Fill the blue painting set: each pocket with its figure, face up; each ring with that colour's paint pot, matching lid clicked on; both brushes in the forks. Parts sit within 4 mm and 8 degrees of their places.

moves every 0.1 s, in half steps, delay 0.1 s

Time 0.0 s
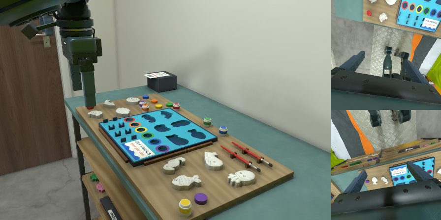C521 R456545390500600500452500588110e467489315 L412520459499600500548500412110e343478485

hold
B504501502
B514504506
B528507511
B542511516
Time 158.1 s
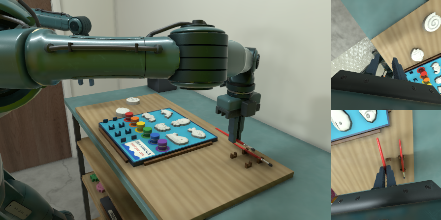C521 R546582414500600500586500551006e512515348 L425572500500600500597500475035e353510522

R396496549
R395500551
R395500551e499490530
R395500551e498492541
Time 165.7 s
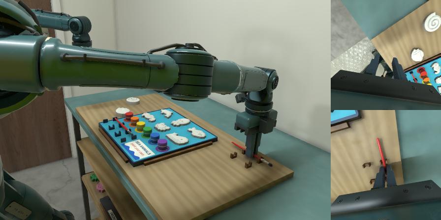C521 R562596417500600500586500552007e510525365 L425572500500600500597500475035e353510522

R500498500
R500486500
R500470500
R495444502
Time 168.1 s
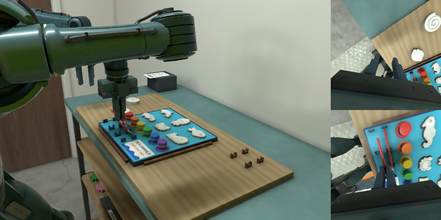C521 R464584446501600500586500551006e505512383 L425572500500600500597500475035e353510522

R484532506500500500500
R499520502
hold
hold
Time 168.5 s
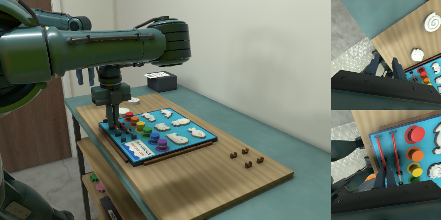C521 R460589447500600500586500551006e502516388 L425572500500600500597500475035e353510522

hold
R500502500
R500506500
R500508500
R500510500
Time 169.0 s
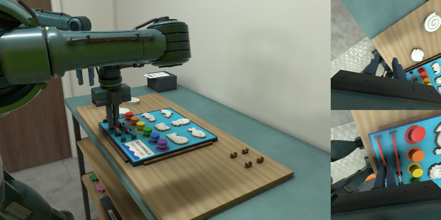C521 R460590447501600500586500551006e502516388 L425572500500600500597500475035e353510522

R500510500
R500510500
R500508500
R500508500
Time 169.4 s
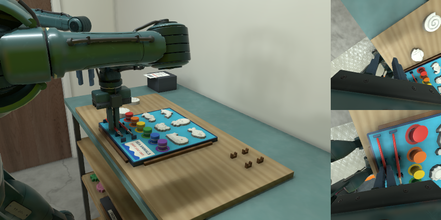C521 R460592447501600500586500551006e502517388 L425572500500600500597500475035e353510522

R500508500
hold
hold
R500500500500500500510
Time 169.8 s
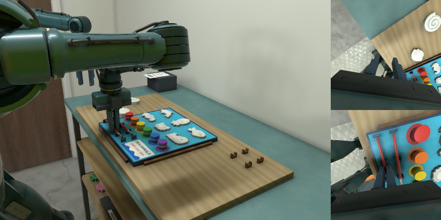C521 R460593447501600500586500551006e502518388 L425572500500600500597500475035e353510522

R500500500500500500509
hold
hold
R500498500
R500486500
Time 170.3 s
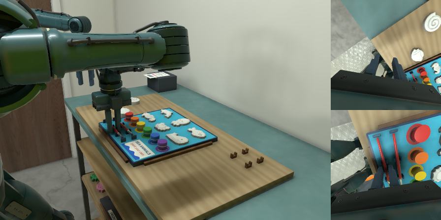C521 R460593447501600500586500551015e502518388 L425572500500600500597500475035e353510522

R501468498
R503442495
R509424482500500500540
R528434451500500500540
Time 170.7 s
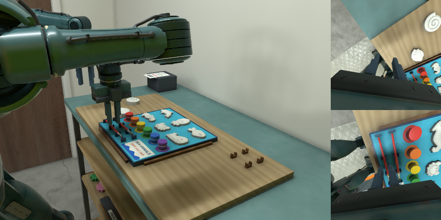C521 R461584446501600500586499551016e503514387 L425572500500600500597500475035e353510522

R547460418500500500540
R558480399499500502540
R560490396e530486379
R560492396
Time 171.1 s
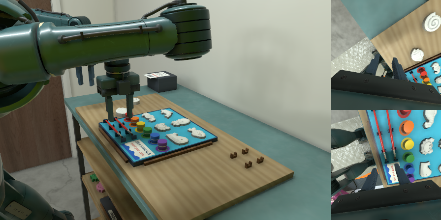C521 R470576429500600501586500551052e509508370 L425572500500600500597500475035e353510522

R560494396
R561494394498500499500
R560492396
R560492396
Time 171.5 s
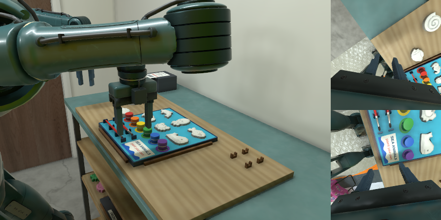C521 R483574407500600500586500551069e512507342 L425572500500600500597500475035e353509522

R560492396
R560492396
R559492397
R555494402
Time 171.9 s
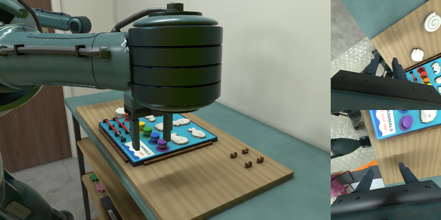C521 R495573385500600501586500551069e503509314 L425572500500600500597500475035e353509522

R549494413
R538496436
R523498462
R511500483
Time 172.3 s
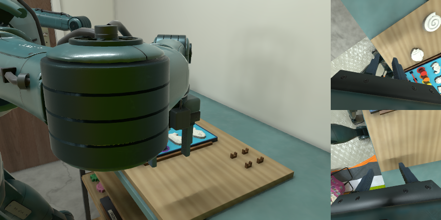C521 R504572370500600501586500551069e491512296 L425572500500600500597500475035e353509522

hold
hold
hold
hold
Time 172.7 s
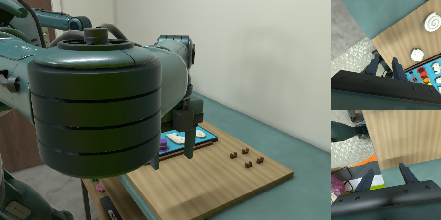C521 R505572368500600500586500551069e489513295 L425572500500600500597500475035e353509522

hold
hold
hold
hold
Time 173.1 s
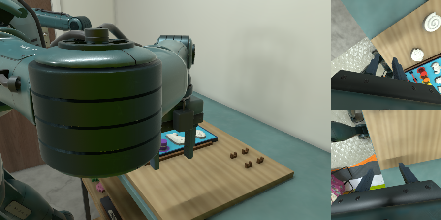C521 R505572368500600500586500551069e490513295 L425572500500600500597500475035e353509522

hold
hold
hold
hold
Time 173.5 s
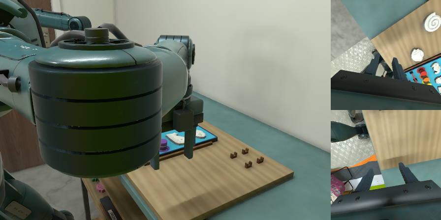C521 R505572368500600500586500551069e490513295 L425572500500600500597500475035e353509522

done
